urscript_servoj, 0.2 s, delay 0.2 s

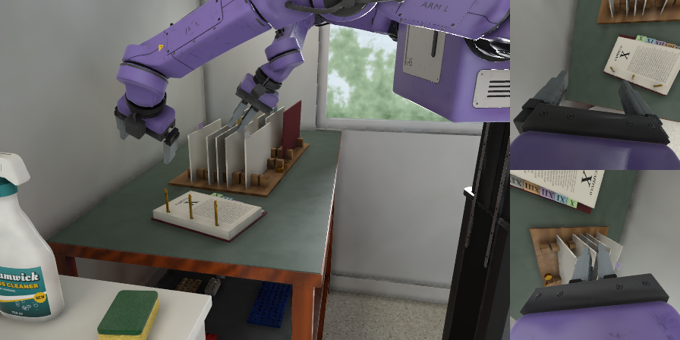R joints 105 41 63 121 26 93 -30, 515 -157 197, 56 -20 -80, 83 6 56, 15. L joints 106 12 37 55 13 -50 76, 688 52 208, 21 -62 -76, -87 24 -44, 94. Torso joints 819. Base. Camera 464 862 436, 1 -94 -34, -100 0 -1
servoj([1.8242, 0.7167, 1.1019, 2.1154, 0.4514, 1.6202, -0.5155]) # right
rq_move(214) # right
servoj([1.8580, 0.2055, 0.6493, 0.9592, 0.2332, -0.8701, 1.3298]) # left
rq_move(0) # left
set_torso([0.819])
set_base([0.000, 0.000, 0.0000])

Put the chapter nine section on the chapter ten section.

servoj([1.8733, 0.5654, 1.1030, 1.6517, 0.8927, 1.8695, -0.8940]) # right
servoj([1.8570, 0.2046, 0.6495, 0.9569, 0.2336, -0.8716, 1.3304]) # left
set_base([0.000, 0.000, 0.0007])
